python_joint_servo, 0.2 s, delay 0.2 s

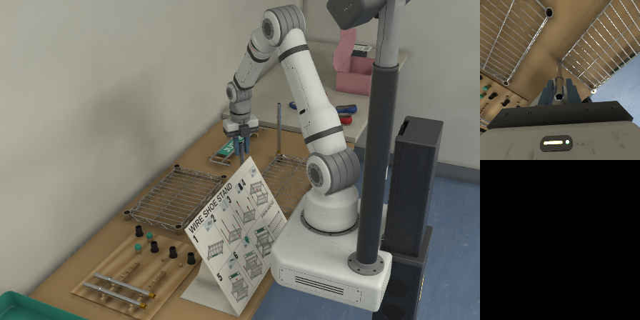R joints 35 31 114 0 36 -169, 458 -278 226, 0 -1 -100, -72 -69 0, 24. Torso joints 592. Base. Camera -275 1255 1196, 37 -77 -51, -91 -42 -3
arm.servo_j([0.609, 0.534, 1.981, -0.004, 0.621, -2.945])
arm.gripper.move(0.024)
torso.move(0.592)
base.move(0.000, 0.000, 0.000)

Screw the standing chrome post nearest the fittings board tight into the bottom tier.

arm.servo_j([0.609, 0.534, 1.981, -0.005, 0.622, -2.725])
arm.gripper.move(0.009)
